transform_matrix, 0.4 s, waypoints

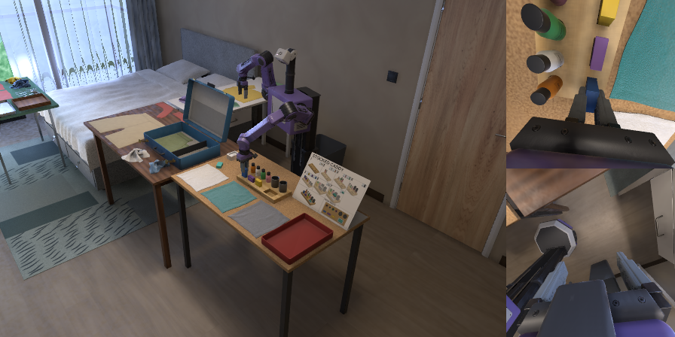R 179 -485 1112, 0 0 -100, 0 -100 0, 94. L 510 252 903, 0 1 -100, 97 24 0, 19. Base. Camera 1431 2231 2207, -38 -77 -51, -90 44 1
right matrix: 1.000 0.000 0.000 0.179 0.000 -1.000 0.000 -0.485 0.000 0.000 -1.000 1.112; gripper: 0.094
left matrix: -0.241 0.970 -0.003 0.510 0.970 0.241 0.006 0.252 0.006 -0.001 -1.000 0.903; gripper: 0.019
base: 0.000 0.000 0.000

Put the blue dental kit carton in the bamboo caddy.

right matrix: 1.000 0.000 0.001 0.179 0.000 -1.000 0.000 -0.485 0.001 0.000 -1.000 1.112
left matrix: -0.250 0.968 0.001 0.510 0.968 0.250 -0.006 0.252 -0.006 0.000 -1.000 0.891; gripper: 0.018
